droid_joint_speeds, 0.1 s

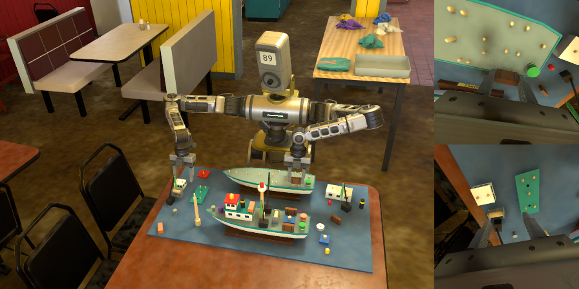R joints 121 79 -123 114 -92 77 -144, 406 -374 106, 17 0 -98, 4 100 1, 66. L joints 119 41 -115 132 -87 71 -93, 345 131 124, 17 0 -99, 0 100 0, 45. Torso joints 313. Base. Camera 1723 229 1212, -80 -26 -55, -27 96 -6

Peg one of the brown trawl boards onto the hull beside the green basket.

[-0.31, -0.01, -0.10, -0.27, -0.08, -0.40, -0.14, 0.40, 0.00, 0.01, 0.00, 0.00, 0.00, 0.00, 0.00, 0.68, 0.000, 0.000, 0.000, 0.00]
